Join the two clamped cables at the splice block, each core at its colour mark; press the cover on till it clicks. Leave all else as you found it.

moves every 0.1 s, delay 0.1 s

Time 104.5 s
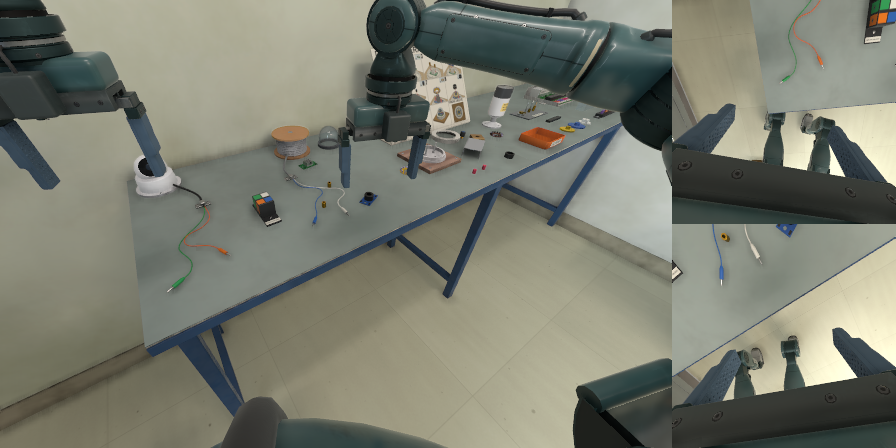C540 R519561350500600500597500525110e584516316 L430542322501600501597499525110e392501259 E486540

B517462528
B517462528
B517462527
B517463527
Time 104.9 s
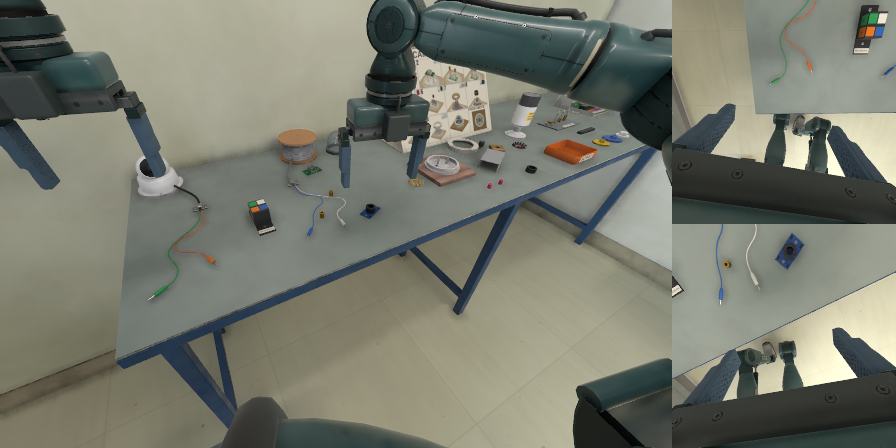C540 R519561351500600500597500525110e584516316 L430542322501600501597499525110e392501259 E486540

B516464527
B516465526
B515466525
B515467525
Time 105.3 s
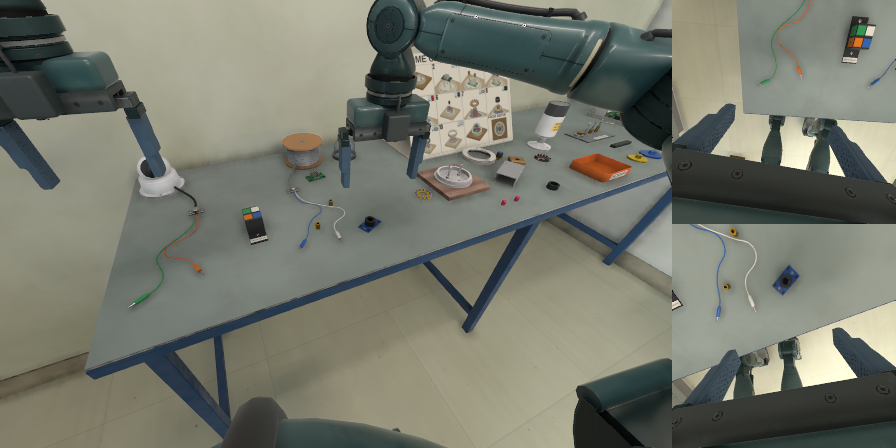C540 R519561351500600500597500525110e584516316 L430542322501600501597499525110e392501259 E486540

B515468524
B514468523
B513469522
B513471521
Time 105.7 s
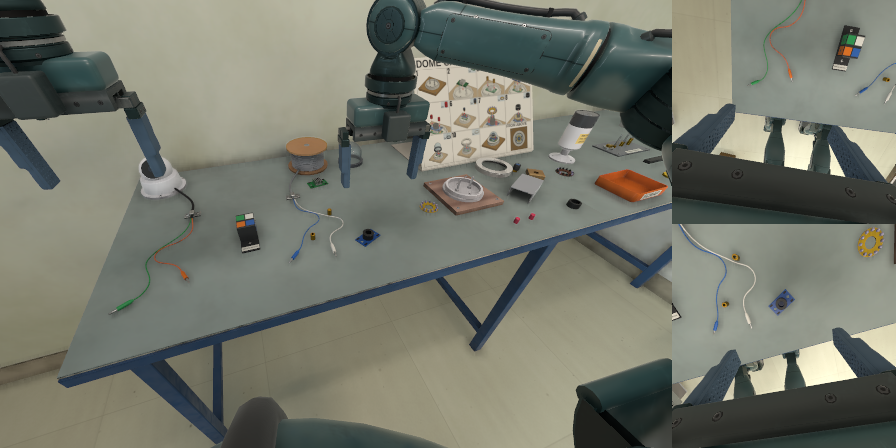C540 R519561350500600500597500525110e584516316 L430542322501600501597499525110e392501259 E486540

B513472521
B512473520
B511475519
B510476518
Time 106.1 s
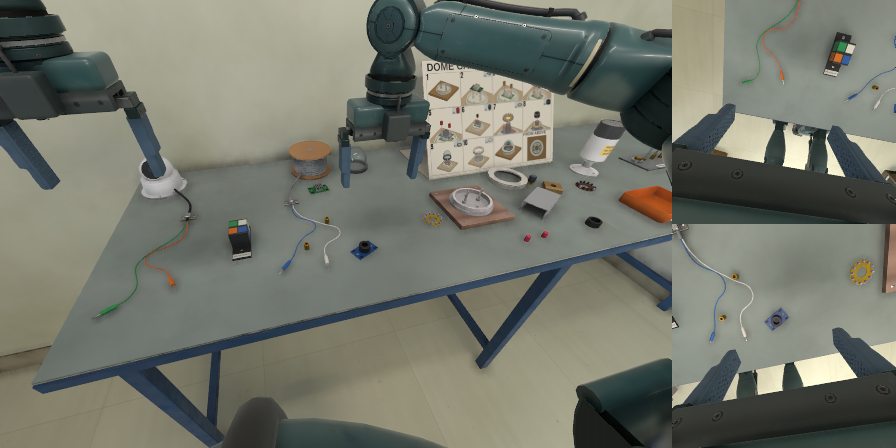C540 R519561350500600500597500525110e584516315 L430542322501600501597499525110e391501259 E486540

B510477516
B510478515
B509480515
B508482514
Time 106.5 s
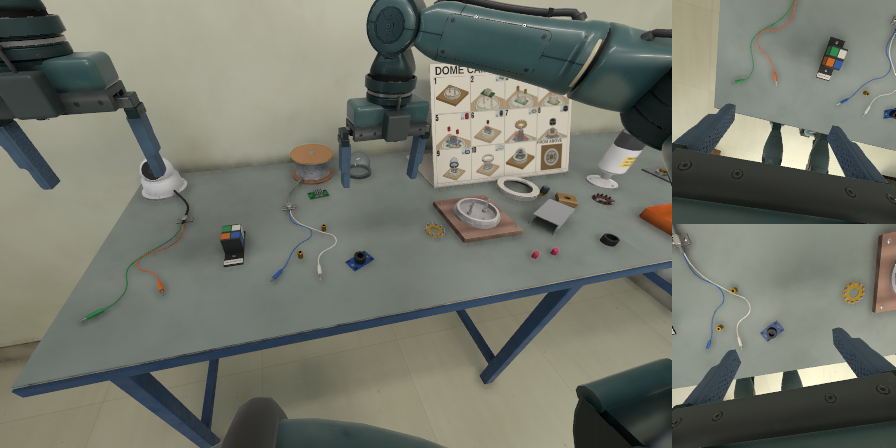C540 R519561350500600500597500525110e584516315 L430542322501600501597499525110e391501258 E486540

B507484512
B506485511
B506486510
B505488509
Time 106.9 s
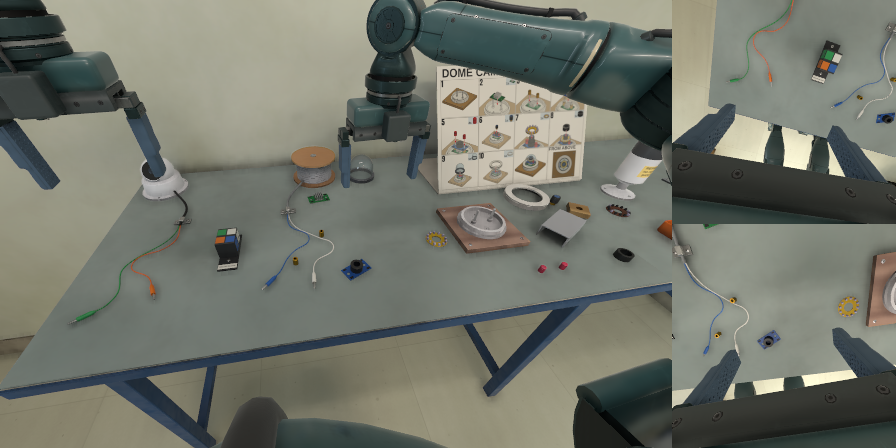C540 R519561350500600500597500525110e584516315 L430542322501600501597499525110e391501259 E486540

B504490507
B504492506
B503493505
B502494504
